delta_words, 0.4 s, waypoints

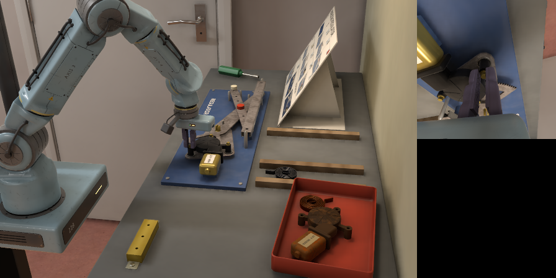R -85 672 1295, 0 100 0, -94 0 33, 9. Base. Camera 727, -2 46 89, 100 4 0

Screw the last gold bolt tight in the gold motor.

R away 1 cw 8 close 9
